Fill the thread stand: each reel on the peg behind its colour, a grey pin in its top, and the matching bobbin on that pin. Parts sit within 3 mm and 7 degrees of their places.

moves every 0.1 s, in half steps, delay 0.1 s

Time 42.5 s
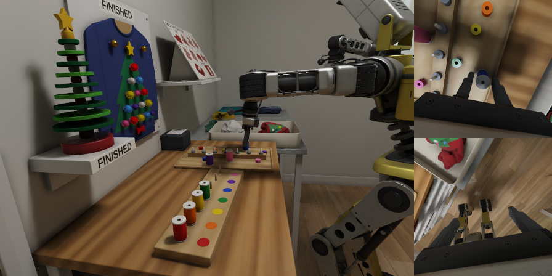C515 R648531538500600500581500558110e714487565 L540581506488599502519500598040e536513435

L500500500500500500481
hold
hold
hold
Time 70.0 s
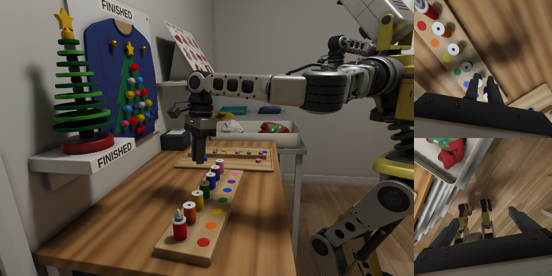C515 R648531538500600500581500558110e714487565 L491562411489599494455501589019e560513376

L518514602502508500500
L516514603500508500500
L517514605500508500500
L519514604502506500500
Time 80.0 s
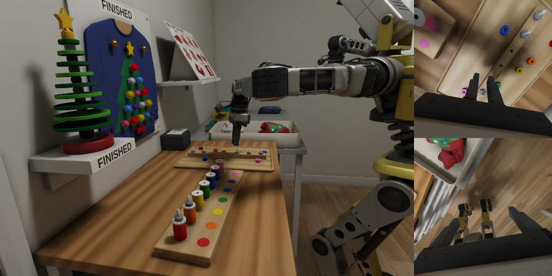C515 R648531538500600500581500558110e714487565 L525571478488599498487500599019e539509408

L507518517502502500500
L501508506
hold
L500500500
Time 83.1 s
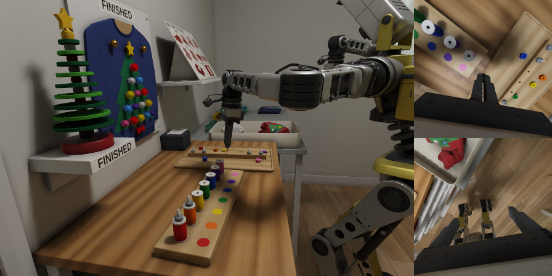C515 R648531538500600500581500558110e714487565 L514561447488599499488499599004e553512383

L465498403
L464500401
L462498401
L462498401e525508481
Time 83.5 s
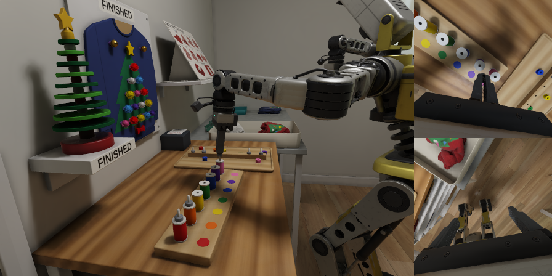C515 R648531538500600500581500558110e714487565 L506561425488599499488499599004e562515374

L463498403e520510486
L463498403e516506489
L465498403e511498492
L466500409e502498498
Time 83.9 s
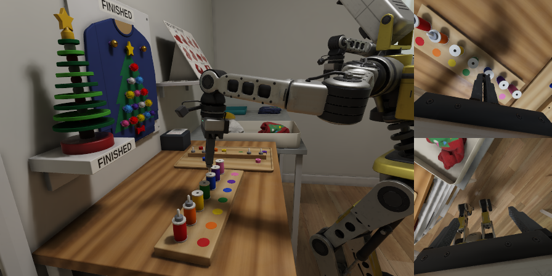C515 R648531538500600500581500558110e714487565 L498561403488599499488499599004e568517370

L470504418e498498500
L479512443e500500500
L488518470e500500500
L496512491e500502500
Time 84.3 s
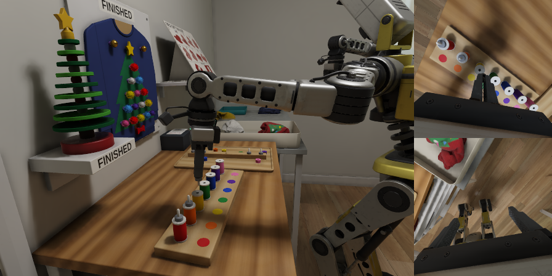C515 R648531537500600500581500558110e714487565 L492562385488599499488499599004e568517370

hold
L500500500
hold
hold
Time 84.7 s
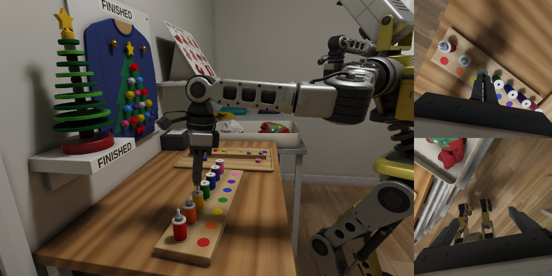C515 R648531538500600500581500558110e714487565 L491563384488599499488500599004e568517370

L500504502
L498508500
L500516500
L500522500
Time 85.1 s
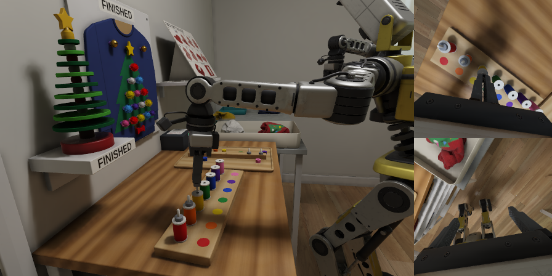C515 R648531538500600500581500558110e714487565 L491564384488599499488500599004e568517370

L500522500
L500518500
L500510500
L500504500
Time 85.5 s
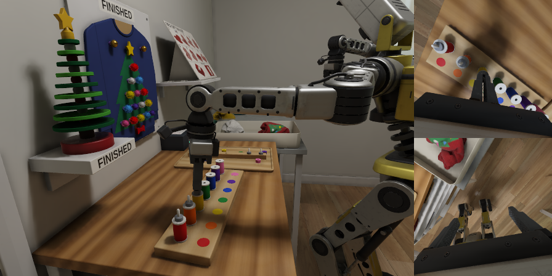C515 R648531538500600500581500558110e714487565 L491569384488599499488500599004e568517370

hold
hold
L500502500500500498514
hold
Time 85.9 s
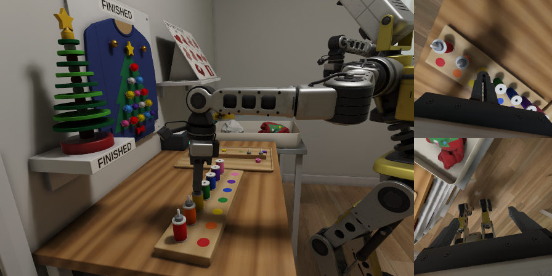C515 R648531538500600500581500558110e714487565 L491569384488599499488500599007e568517370

L500500500500500500500
hold
L500490500
L500474500
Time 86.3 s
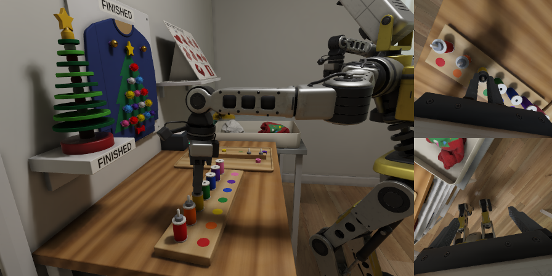C515 R648531538500600500581500558110e714487565 L491569384488599499488500599018e568517370

L500452508
L500430520e489498508
L501436547
L501462579
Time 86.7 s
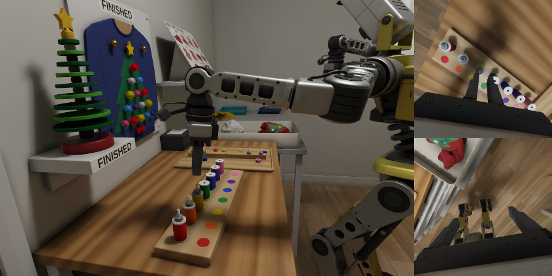C515 R648531538500600500581500558110e714487565 L491557387488599499488500599018e567516370

L501490598500502500500
L502508604500504500500
L502516606500504500500
L502516606500504500500
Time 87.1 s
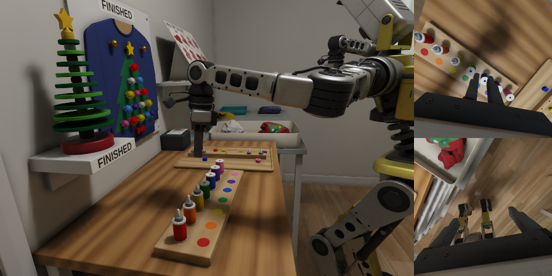C515 R648531538500600500581500558110e714487565 L491555409488599499490500599018e561514375

L502518604500506500500
L502516604502506500500
L502516604502506500500
L502518606500508500500
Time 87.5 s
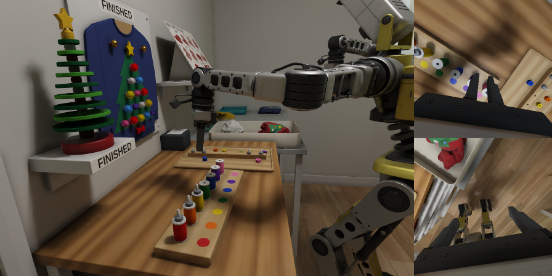C515 R648531538500600500581500558110e714487565 L492559432488599499494500600018e553512383

L502518604500508500500
L502516604500506500500
L502516604500506500500
Re500500500 L502516604502506500500e468488576
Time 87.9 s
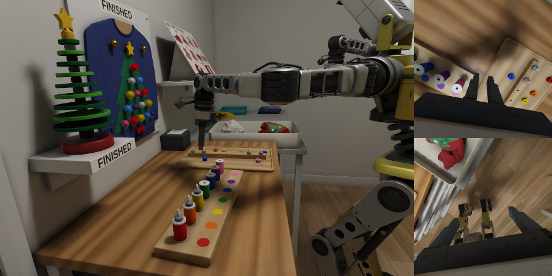C515 R648531537500600500581500558110e714487565 L492563456488599499499501600018e544510397

L502516604502504500500
L502516604500504502500
L503524599
L502528591502502500500
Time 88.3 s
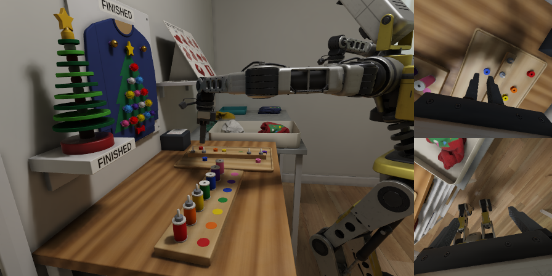C515 R648531538500600500581500558110e714487565 L492567479488599500503501600018e537508415

L501532569502502500500
L500534539
L499526515
L501512504
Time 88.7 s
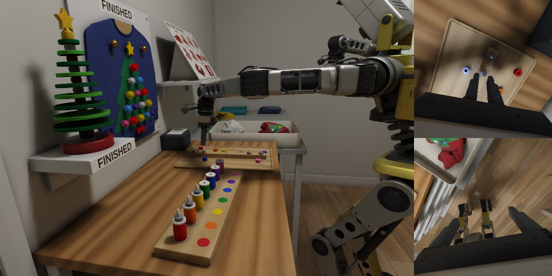C515 R648531538500600500581500558110e714487565 L492574491488599500503500600018e535510429

hold
hold
hold
L498510498
L498520498
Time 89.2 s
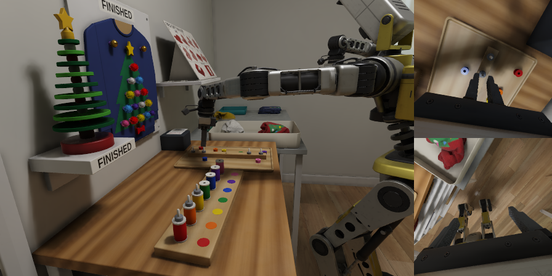C515 R648531538500600500581500558110e714487565 L492575492488599501503500600018e535511430

L500524500
L500520500
L500512500
hold
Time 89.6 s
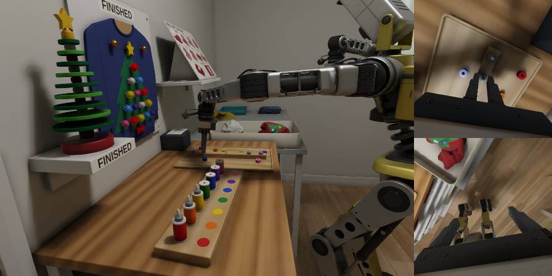C515 R648531538500600500581500558110e714487565 L492579492488599501503500600018e535513430

L500500500
L500500500500500500481
hold
hold
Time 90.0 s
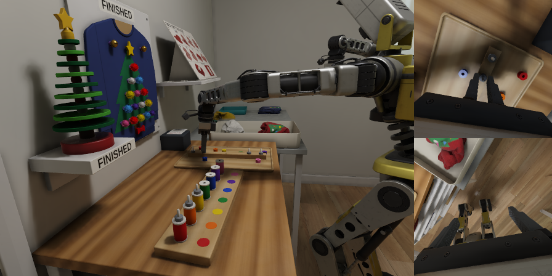C515 R648531538500600500581500558110e714487565 L492580492488599501503500600017e535513430

hold
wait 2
L500482500
L500460500
L501434496
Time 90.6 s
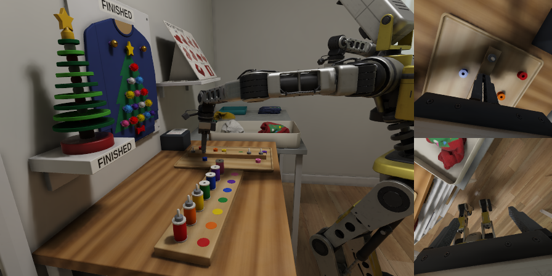C515 R648531538500600500581500558110e714487565 L492579492488599501503500600005e535512430

L499420486
L501436453
L502462418
L501482402
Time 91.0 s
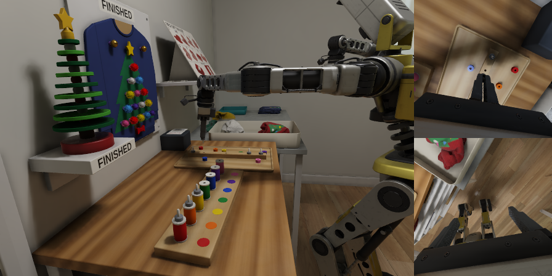C515 R648531538500600500581500558110e714487565 L492564487488599501503500600005e536508424

L502494398
L502500396
L502500396
L502498396
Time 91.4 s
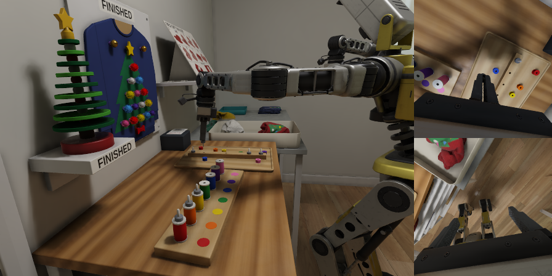C515 R648531538500600500581500558110e714487565 L493562464488599501503500600005e540509404

L502498396
L502498396
L502500396
Re500500500 L502500396e546518444
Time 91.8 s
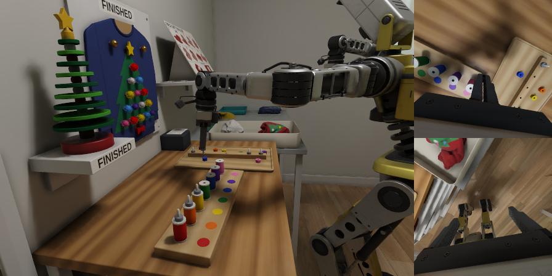C515 R648531538500600500581500558110e714487565 L494561441488599501503500600005e549511388

L502498396e545522450
L502498398
L502500398
L501500402
